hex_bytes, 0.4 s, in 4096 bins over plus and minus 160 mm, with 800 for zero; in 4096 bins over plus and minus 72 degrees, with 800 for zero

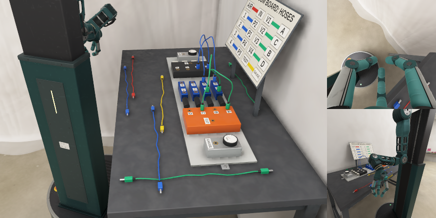R -374 572 1441, -23 92 32, 93 11 36, 25, tips 0 -21 152, 17 10 152, -18 11 152. Base. Camera 647, 0 54 84, 100 0 0

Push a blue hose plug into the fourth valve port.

604B0978E83C892B9CD55800800800800800800800800800800800800
